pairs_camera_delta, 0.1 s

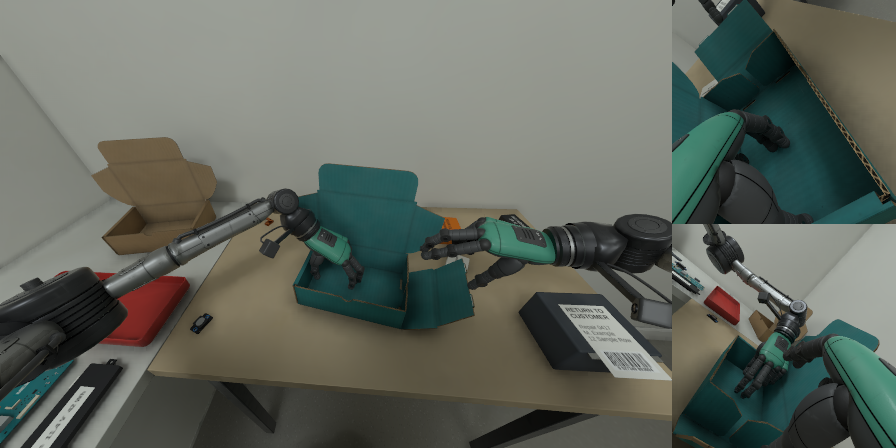R 205 79 397, -53 51 68, -81 -55 -22, 96, tips 15 -12 123, 23 106 124, 6 107 125, -10 40 66, -22 39 59. L -4 130 535, 3 77 64, -97 -14 22, 72, tips 15 -4 124, 24 -89 125, 7 -94 125, -10 -40 66, -22 -39 60. Base. Head 7 29. Camera 454, -2 -78 -63

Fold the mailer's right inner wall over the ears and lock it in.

R: position x=+8 y=+1 z=+1 rotation rx=+0.0 ry=-0.3 rz=+0.4 grip=-8 thumb thumb_x=+0 thumb_y=+9 thumb_z=+1 index index_x=+0 index_y=-12 index_z=+1 middle middle_x=+0 middle_y=-10 middle_z=+0 ring ring_x=+0 ring_y=+0 ring_z=-1 little little_x=+0 little_y=+0 little_z=+0 | L: position x=-4 y=+12 z=+9 rotation rx=-0.6 ry=-0.8 rz=+1.0 grip=+9 thumb thumb_x=+2 thumb_y=+6 thumb_z=-1 index index_x=+0 index_y=+2 index_z=+0 middle middle_x=-1 middle_y=-6 middle_z=+2 ring ring_x=+0 ring_y=+0 ring_z=+0 little little_x=+0 little_y=+0 little_z=+0 | base forward=+0 left=+0 turn_left=+0.0
